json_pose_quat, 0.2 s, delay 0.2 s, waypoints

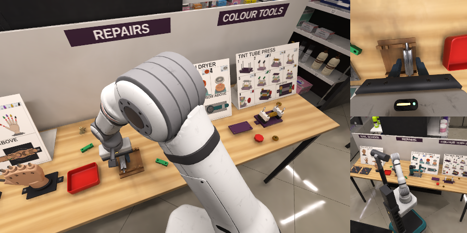R 266 467 31, 0 -1 -100, -57 82 0, 39. Base. Camera 0 170 669, 65 17 -74, 25 -97 0
{"arm": {"position": [0.266, 0.467, 0.031], "rotation": [0.002, 0.297, -0.955, 0.003], "gripper": 0.039}, "base": [0.000, 0.000, 0.000]}

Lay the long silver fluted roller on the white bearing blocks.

{"arm": {"position": [0.266, 0.468, 0.032], "rotation": [-0.002, 0.292, -0.956, 0.002], "gripper": 0.011}}
